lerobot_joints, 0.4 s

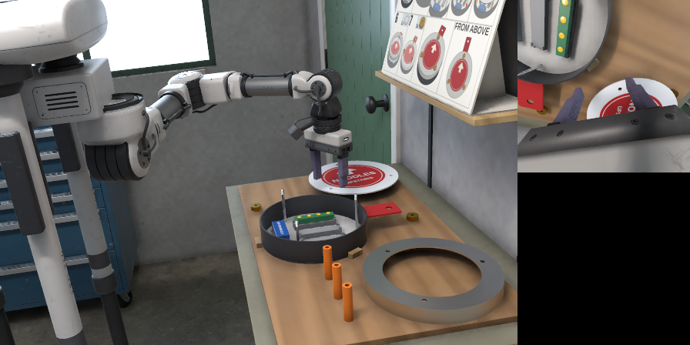R joints -72 96 86 109 -97 -92 111, 690 140 89, 0 0 -100, -53 85 0, 73. Torso joints 647. Base. Camera 426 -1020 564, 8 93 -35, 99 -12 -10
{"j1.pos": -72.3, "j2.pos": 95.8, "j3.pos": 86.1, "j4.pos": 109.3, "j5.pos": -96.8, "j6.pos": -91.7, "j7.pos": 110.7, "grip.pos": 67, "t1.pos": 647.4, "forward.pos": 0.0, "left.pos": 0.0, "turn_left.pos": 0.0}

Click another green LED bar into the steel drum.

{"j1.pos": -68.7, "j2.pos": 96.1, "j3.pos": 88.5, "j4.pos": 89.0, "j5.pos": -95.7, "j6.pos": -91.7, "j7.pos": 96.2, "grip.pos": 87, "t1.pos": 648.2, "forward.pos": -0.2, "left.pos": -0.2, "turn_left.pos": 0.0}
